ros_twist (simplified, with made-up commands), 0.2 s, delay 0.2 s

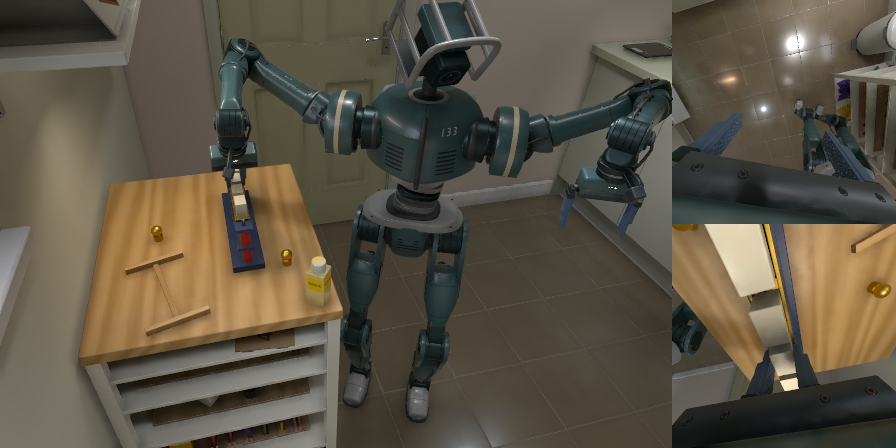R 234 -459 1146, -29 -16 -94, 45 -89 1, 25. L 309 382 1209, 0 0 -100, 0 -100 0, 110. Base. Camera 1250 3 1845, -78 -15 -61, -20 98 2

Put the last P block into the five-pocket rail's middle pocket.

right_twist: {linear: {x: 0.000, y: 0.000, z: -0.003}, angular: {x: 0.00, y: 0.00, z: 0.00}}
right_gripper: {position: 0.038}
left_twist: {linear: {x: 0.000, y: 0.000, z: 0.000}, angular: {x: 0.00, y: 0.00, z: 0.00}}
left_gripper: {position: 0.110}
cmd_vel: {linear: {x: 0.000, y: 0.000}, angular: {z: 0.00}}
